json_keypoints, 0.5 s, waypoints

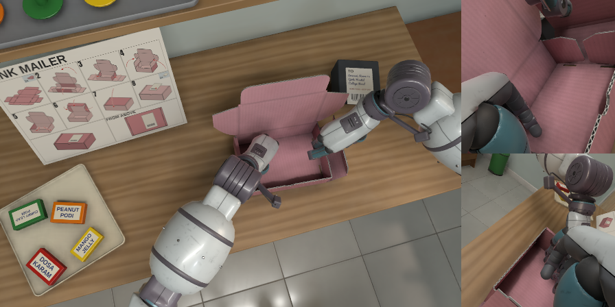R 797 -109 137, -1 -4 -100, -7 100 -4, 34, tips 23 21 139, 23 96 141, 9 55 93. L 841 54 24, 1 0 -100, -72 70 -1, 14, tips 22 -34 154, 23 -83 155, 9 -54 93. Camera 619 225 1007, 26 -10 -96, -29 -96 2
{"right": {"points": [797.7, -104.9, 257.1, 798.6, -136.3, 138.2, 794.9, -82.6, 136.2], "thumb": [22.8, 21.2, 138.9], "index": [23.2, 96.3, 141.2], "middle": [8.8, 54.7, 92.9]}, "left": {"points": [839.6, 54.6, 144.0, 828.5, 66.1, 23.9, 852.9, 42.5, 24.2], "thumb": [21.7, -34.2, 153.8], "index": [22.7, -82.7, 155.3], "middle": [8.7, -54.5, 92.8]}}

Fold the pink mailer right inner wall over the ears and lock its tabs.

{"right": {"points": [796.5, -71.6, 237.0, 798.2, -105.1, 118.6, 793.5, -50.8, 115.8], "thumb": [22.6, 21.7, 138.7], "index": [23.2, 96.2, 141.2], "middle": [8.8, 54.3, 92.5]}, "left": {"points": [838.7, 56.8, 130.1, 823.1, 72.8, 10.0, 856.1, 40.7, 10.3], "thumb": [21.5, -25.2, 154.5], "index": [22.1, -86.1, 155.6], "middle": [8.5, -54.6, 92.4]}}
